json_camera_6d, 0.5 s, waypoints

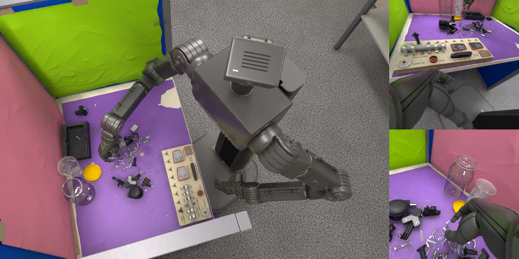R -338 122 1314, 28 48 83, -86 51 0, 10, tips 13 23 104, 13 56 106, 5 36 62, -8 34 55, -18 33 49. L 139 206 1368, 5 -37 93, 89 -40 -21, 81, tips 13 10 103, 18 -89 104, 3 -90 105, -11 -90 102, -24 -88 86. Base. Camera 1385, 4 -36 -93
{"right": {"position": [-0.338, 0.122, 1.314], "rotation": [0.424, 0.711, -0.561, -0.860, 0.510, -0.004], "gripper": 0.010, "thumb": [0.013, 0.023, 0.104], "index": [0.013, 0.056, 0.106], "middle": [0.005, 0.036, 0.062], "ring": [-0.008, 0.034, 0.055], "little": [-0.018, 0.033, 0.049]}, "left": {"position": [0.139, 0.206, 1.368], "rotation": [-0.452, -0.836, -0.311, 0.890, -0.403, -0.213], "gripper": 0.081, "thumb": [0.013, 0.010, 0.103], "index": [0.018, -0.089, 0.104], "middle": [0.003, -0.090, 0.105], "ring": [-0.011, -0.090, 0.102], "little": [-0.024, -0.088, 0.086]}, "base": [0.000, 0.000, 0.000]}

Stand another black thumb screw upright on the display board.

{"right": {"position": [-0.282, 0.102, 1.373], "rotation": [-0.061, 0.701, -0.710, -0.995, -0.095, -0.008], "gripper": 0.011, "thumb": [0.013, 0.023, 0.105], "index": [0.013, 0.056, 0.105], "middle": [0.005, 0.037, 0.063], "ring": [-0.008, 0.034, 0.055], "little": [-0.017, 0.033, 0.049]}, "left": {"position": [0.139, 0.205, 1.368], "rotation": [-0.452, -0.836, -0.311, 0.891, -0.402, -0.212], "gripper": 0.081, "thumb": [0.013, 0.010, 0.103], "index": [0.018, -0.089, 0.104], "middle": [0.003, -0.090, 0.105], "ring": [-0.011, -0.090, 0.102], "little": [-0.024, -0.088, 0.086]}, "base": [0.000, 0.000, 0.000]}
